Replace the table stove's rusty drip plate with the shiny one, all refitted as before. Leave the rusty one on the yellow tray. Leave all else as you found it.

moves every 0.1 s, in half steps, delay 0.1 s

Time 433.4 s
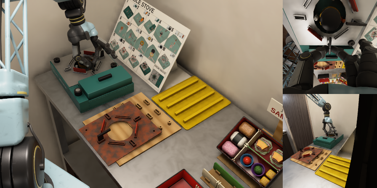C541 R451704532522597486582490557000t500486675i530597676m500510678r470595676e421564452

R500510500
R502510500
R500508502
R497504504
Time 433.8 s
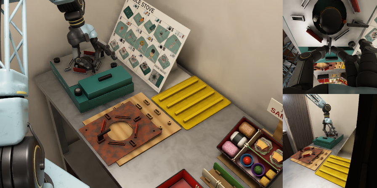C541 R451706532523596486581488557000t500486675i530597676m500510678r470595676e420566453

R500502498
R503502496
hold
hold
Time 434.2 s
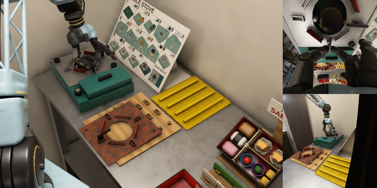C541 R451706532523596486581488557000t500486675i530597676m500510678r470595676e420566453

hold
hold
R500494498
R500486498
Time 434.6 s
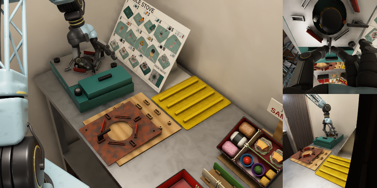C541 R451706532523596486581488557000t500486675i530597676m500510678r470595676e420566453

R500484500498500502500
R500486500497500504500
R500492500497500504500
hold
